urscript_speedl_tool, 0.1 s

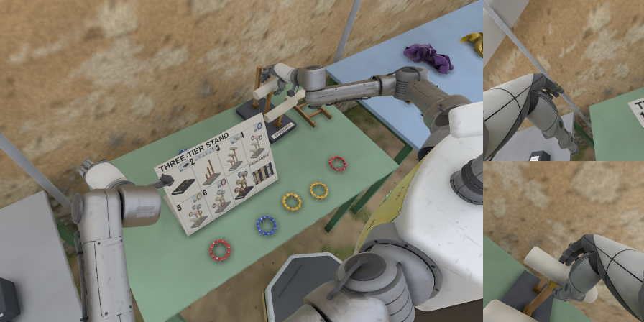R 150 831 934, -24 93 27, -62 -36 70, 56, tips 13 14 134, 25 86 136, 7 87 135, -11 87 132. L -300 661 364, -29 93 24, 71 37 -60, 104, tips 9 10 133, 25 -112 135, 6 -113 135, -11 -113 131. Base. Camera 1038, 3 83 56, 100 -4 0

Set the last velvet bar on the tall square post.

speedl(in_tool([0.001, 0.011, -0.053, 0.00, 0.00, 0.00]), a=5) # right
rq_move(118) # right
set_thumb([0.000, 0.000, 0.000]) # right
set_index([0.000, 0.000, 0.000]) # right
set_middle([0.000, 0.000, 0.000]) # right
set_ring([0.000, 0.000, 0.000]) # right
speedl(in_tool([0.000, 0.000, 0.000, 0.00, 0.00, 0.00]), a=5) # left
rq_move(0) # left
set_thumb([0.000, 0.000, 0.000]) # left
set_index([0.000, 0.000, 0.000]) # left
set_middle([0.000, 0.000, 0.000]) # left
set_ring([0.000, 0.000, 0.000]) # left
set_base([0.000, 0.000, 0.00])
